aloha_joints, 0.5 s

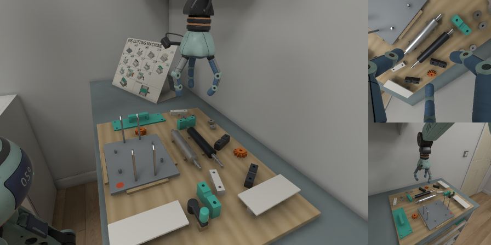R joints 4 31 83 0 61 -19, 557 -39 1055, -1 0 -100, 97 26 -1, 81, tips 0 -55 146, 39 23 147, -39 23 147. Torso joints 313. Base. Camera 308 -504 1237, 37 79 -49, 91 -41 3
[0.071, 0.543, 1.451, 0.009, 1.069, -0.339, 0.57, 0.000, -0.055, 0.146, 0.039, 0.023, 0.147, -0.039, 0.023, 0.147, 0.313, 0.000, 0.000, 0.000]

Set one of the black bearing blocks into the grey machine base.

[0.102, 0.775, 1.263, 0.007, 1.015, 0.367, 0.35, 0.000, -0.034, 0.146, 0.027, 0.015, 0.147, -0.027, 0.015, 0.147, 0.313, 0.000, 0.000, 0.000]
